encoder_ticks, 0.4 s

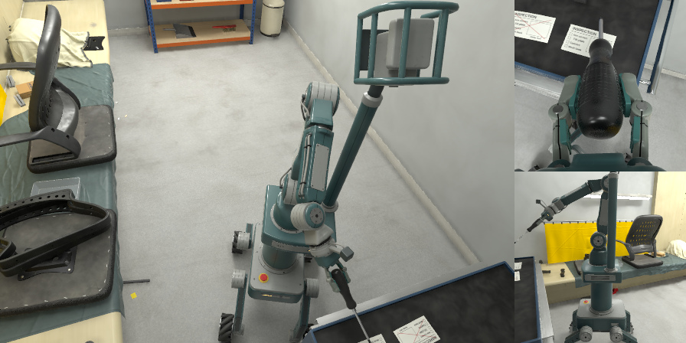R joints 3 -16 131 62 42 92, 412 94 726, 57 56 -60, 69 -72 0, 31. Base. Camera 795 -167 1569, -66 1 -75, -9 99 9
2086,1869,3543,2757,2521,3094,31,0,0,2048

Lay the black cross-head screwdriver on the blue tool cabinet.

2089,1868,3544,2759,2524,3091,0,-23,94,2197
